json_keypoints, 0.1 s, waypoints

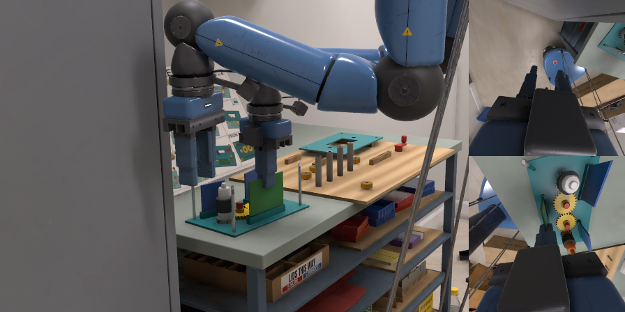R 409 0 80, 0 0 -100, 98 -22 0, 2. L 371 289 173, 0 0 -100, 0 -100 0, 39. Base. Camera -204 1116 451, 51 -83 -24, -86 -51 -4
{"right": {"points": [408.8, 0.0, 200.2, 398.4, 2.4, 80.2, 419.6, -2.3, 80.3]}, "left": {"points": [370.8, 288.9, 293.3, 370.5, 259.7, 173.3, 370.5, 318.4, 173.4]}, "base": [0.0, 0.0, 0.000]}

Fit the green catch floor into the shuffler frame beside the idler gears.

{"right": {"points": [408.9, 0.2, 189.9, 399.5, 2.6, 69.9, 419.0, -1.8, 69.9]}, "left": {"points": [370.3, 289.4, 293.4, 370.3, 260.1, 173.3, 370.3, 318.7, 173.4]}, "base": [0.2, 0.3, 0.000]}
